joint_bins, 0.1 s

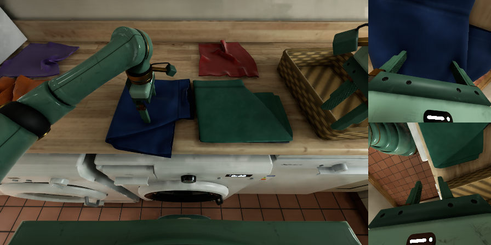R joints 117 75 -88 133 154 -127 22, 334 -308 1089, -1 0 -100, 99 -12 -1, 41. L joints 68 25 -60 98 117 -138 22, 488 119 934, 0 -1 -100, -100 4 0, 110. Torso joints 315. Base. Head 0 56. Camera 146 0 1339, 56 0 -83, 0 -100 0

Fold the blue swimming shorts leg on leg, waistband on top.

128 128 128 128 128 128 128 95 128 128 128 128 128 128 128 254 128 128 128 128 128 128
